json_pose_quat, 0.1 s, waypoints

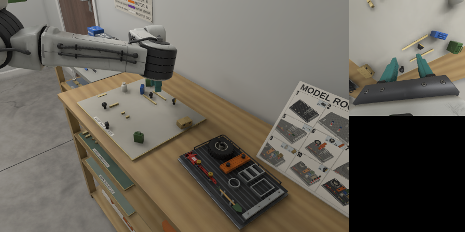R 852 83 101, -1 -1 -100, 36 93 -1, 50. Base. Camera 270 -661 649, 55 58 -60, 74 -67 3
{"arm": {"position": [0.852, 0.083, 0.101], "rotation": [0.002, -0.184, -0.983, 0.003], "gripper": 0.050}, "base": [0.000, 0.000, 0.000]}

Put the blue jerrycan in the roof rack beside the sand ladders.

{"arm": {"position": [0.854, 0.186, 0.096], "rotation": [-0.001, -0.367, -0.930, 0.000]}, "base": [0.000, 0.001, 0.000]}
